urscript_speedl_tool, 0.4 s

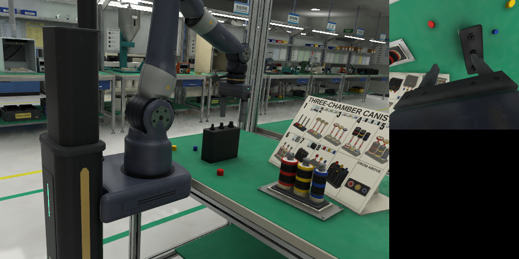R 152 230 1110, 0 100 -1, -67 1 74, 81. Base. Camera 413, 2 25 97, 100 -7 0

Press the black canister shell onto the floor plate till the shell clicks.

speedl(in_tool([-0.018, 0.120, 0.026, 0.01, 0.00, 0.05]), a=5)
rq_move(68)
set_base([0.000, 0.000, 0.000])
